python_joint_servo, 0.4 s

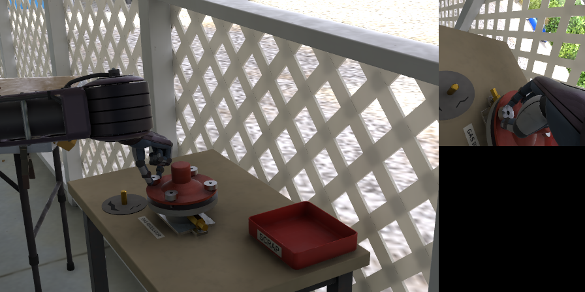R joints 107 60 -118 124 50 -62 69, 483 -204 85, 2 -12 -99, 99 12 1, 9, tips 10 25 104, 15 55 105, 6 38 52, -8 36 47, -18 35 43. Torso joints 626. Base. Camera -300 -1114 613, 68 64 -36, 67 -74 -3
arm.servo_j([1.867, 1.041, -2.067, 2.171, 0.877, -1.084, 1.205])
arm.gripper.move(0.009)
arm.move_thumb(0.010, 0.025, 0.104)
arm.move_index(0.015, 0.055, 0.105)
arm.move_middle(0.006, 0.038, 0.052)
arm.move_ring(-0.008, 0.036, 0.047)
arm.move_little(-0.018, 0.035, 0.043)
torso.move(0.626)
base.move(0.000, 0.000, 0.000)

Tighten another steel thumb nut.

arm.servo_j([1.867, 1.041, -2.067, 2.170, 0.878, -1.088, 1.206])
arm.gripper.move(0.022)
arm.move_thumb(0.011, 0.013, 0.103)
arm.move_index(0.014, 0.066, 0.105)
arm.move_middle(0.006, 0.037, 0.056)
arm.move_ring(-0.008, 0.036, 0.050)
arm.move_little(-0.018, 0.034, 0.046)
